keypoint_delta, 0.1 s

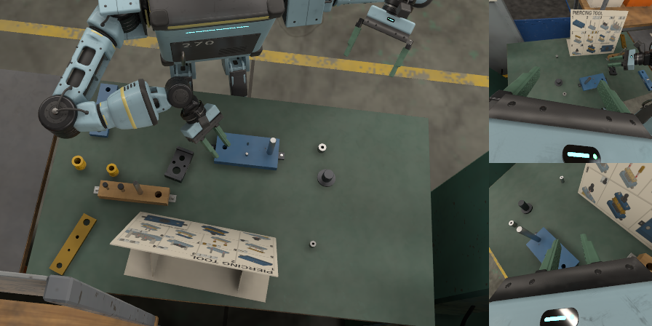R 3 1319 526, 54 69 -48, -67 1 -74, 38. L 366 1040 652, -35 62 -70, -87 6 49, 110. Base. Camera 2349, 5 94 34, 100 -5 0

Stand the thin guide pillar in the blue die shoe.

R460484474478510480465509494 L499500500
